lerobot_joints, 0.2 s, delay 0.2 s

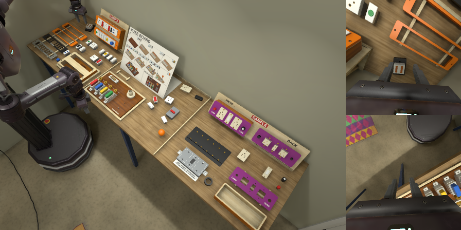R joints 101 71 -112 111 -78 -1 -51, 417 -344 129, 0 0 -100, 0 100 0, 32. L joints 90 65 -106 67 -75 6 146, 495 512 98, 0 0 -100, -81 59 0, 51. Torso joints 809. Base. Camera 633 -1222 1270, 18 50 -85, 95 -32 0
{"right_j1.pos": 101.2, "right_j2.pos": 71.3, "right_j3.pos": -111.9, "right_j4.pos": 111.1, "right_j5.pos": -78.1, "right_j6.pos": -0.8, "right_j7.pos": -51.0, "right_grip.pos": 29, "left_j1.pos": 89.8, "left_j2.pos": 65.3, "left_j3.pos": -106.1, "left_j4.pos": 66.7, "left_j5.pos": -74.8, "left_j6.pos": 6.4, "left_j7.pos": 146.1, "left_grip.pos": 46, "t1.pos": 808.8, "forward.pos": 0.0, "left.pos": 0.0, "turn_left.pos": 0.0}

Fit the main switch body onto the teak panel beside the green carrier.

{"right_j1.pos": 101.2, "right_j2.pos": 71.2, "right_j3.pos": -111.8, "right_j4.pos": 111.1, "right_j5.pos": -78.1, "right_j6.pos": -0.8, "right_j7.pos": -51.0, "right_grip.pos": 29, "left_j1.pos": 89.8, "left_j2.pos": 65.4, "left_j3.pos": -106.1, "left_j4.pos": 66.7, "left_j5.pos": -74.8, "left_j6.pos": 6.4, "left_j7.pos": 146.1, "left_grip.pos": 46, "t1.pos": 808.8, "forward.pos": -0.3, "left.pos": 0.6, "turn_left.pos": 0.0}
